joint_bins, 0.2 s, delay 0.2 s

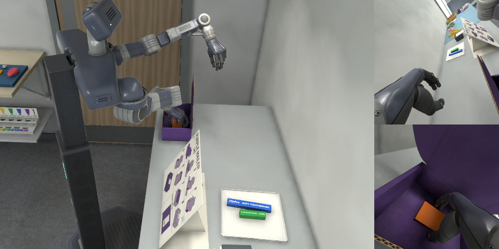R joints -38 69 -111 36 56 -75 118, 465 177 818, 0 0 -100, 90 -44 0, 64, tips 15 7 124, 24 86 126, 6 86 126, -10 40 66, -21 39 60. L joints 18 89 -49 28 98 -94 -79, 655 134 1165, 10 -17 -98, -1 98 -18, 29, tips 15 -25 124, 24 -69 125, 7 -69 125, -10 -40 66, -22 -40 59. Torso joints 651. Base. Camera -231 -1244 2001, 38 71 -60, 90 -44 4

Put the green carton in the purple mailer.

137 148 128 151 137 113 128 170 128 128 128 128 128 128 128 128 128 128 128 128 128 128 128 128 128 128 128 128 128 128 77 128 128 128 128 128 128 128 128 128 128 128 128 128 128 128 128 128 128 128
